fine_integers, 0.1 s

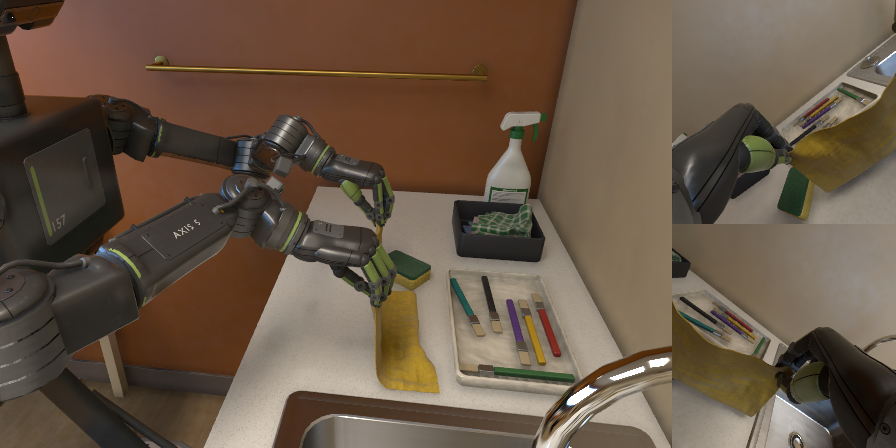R 604 -91 1070, 40 4 -91, 91 8 40, 0, tips 16 46 121, 22 57 125, 4 55 124, -12 52 122, -27 54 109. L 599 126 1074, 41 -5 -91, -91 10 -41, 0, tips 11 -42 125, 17 -50 125, 3 -49 126, -12 -47 121, -28 -49 109. Base. Camera 635 -685 1483, -12 88 -46, 99 14 0
60386,-9136,107037,19069,20934,4464,0,1592,4636,12119,2183,5722,12491,372,5521,12360,-1246,5242,12174,-2711,5437,10928,59911,12642,107373,-18878,20995,-4548,0,1068,-4224,12532,1727,-4973,12513,308,-4949,12618,-1249,-4700,12147,-2765,-4867,10940,0,0,0

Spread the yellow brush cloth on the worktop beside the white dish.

61857,-9115,108585,19110,20984,4386,0,1768,5747,11619,2069,4686,12077,393,5291,12268,-1247,5237,12175,-2717,5431,10928,61464,12625,108889,-18917,21033,-4497,0,1718,-7070,11425,1964,-3458,11902,416,-4111,12150,-1249,-4697,12148,-2771,-4861,10940,20,5,3
